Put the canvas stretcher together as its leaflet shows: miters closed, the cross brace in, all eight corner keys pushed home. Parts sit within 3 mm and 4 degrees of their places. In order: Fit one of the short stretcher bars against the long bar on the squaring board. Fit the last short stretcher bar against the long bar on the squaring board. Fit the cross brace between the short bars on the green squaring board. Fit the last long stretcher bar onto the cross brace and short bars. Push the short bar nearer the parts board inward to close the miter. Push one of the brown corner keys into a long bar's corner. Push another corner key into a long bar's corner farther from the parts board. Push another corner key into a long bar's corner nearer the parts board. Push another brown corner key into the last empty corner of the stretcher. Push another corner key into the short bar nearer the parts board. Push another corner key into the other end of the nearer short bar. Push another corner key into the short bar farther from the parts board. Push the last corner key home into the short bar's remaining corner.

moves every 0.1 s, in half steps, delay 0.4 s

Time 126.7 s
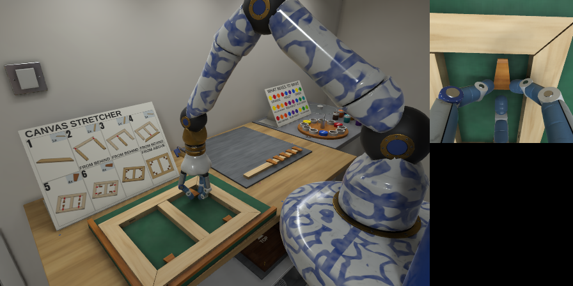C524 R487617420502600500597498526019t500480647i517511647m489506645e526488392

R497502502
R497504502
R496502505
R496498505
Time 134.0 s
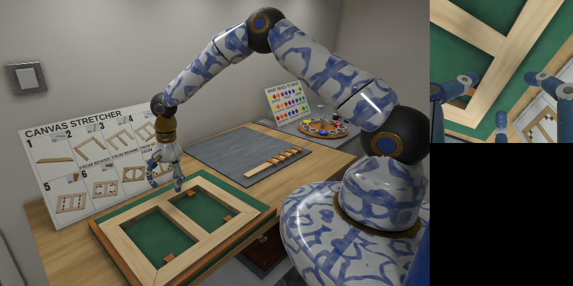C524 R465609427498600502430497572069t500458647i537521647m462522647e529499408

R614490552521468498500i496498500m505498500
R609496552518466491500t500504499i496498499m503498499
R608498553516466487500t500507498i491495497m509495497
R610500554514466486500t500501500i500499500m501499500
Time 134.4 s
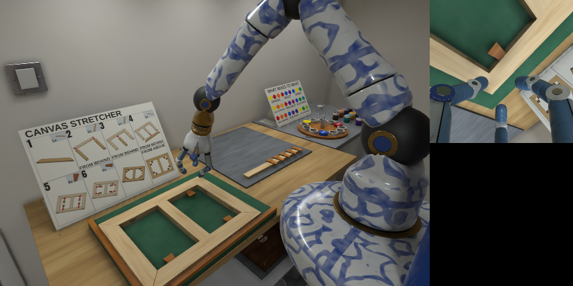C524 R486603437480596518420473554042t500471647i525514647m474515647e545482404

R610504554513466484500i502501501
R609508555511468483500t500497501
R609512555507470486500
R609516555504470488500
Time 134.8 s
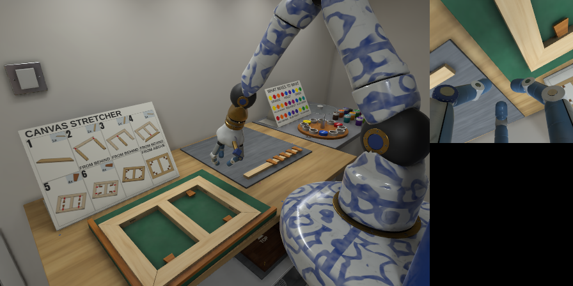C524 R511602449480595525408473528028t500477646i518511645m480511645e559475404

R602520552503472491500
R597524551502476492500
R589524547499478496500
R567520535499484498500
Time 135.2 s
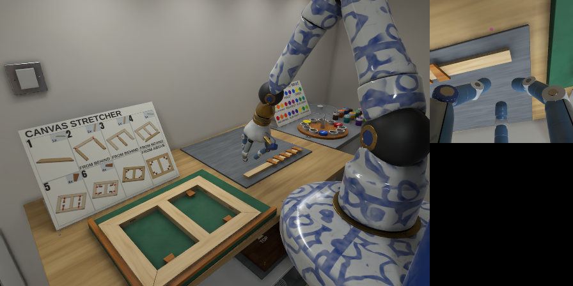C524 R535604460483595526402482502034t500475647i522512647m478512646e574476410

R543512522499490498500
R518506509
hold
hold
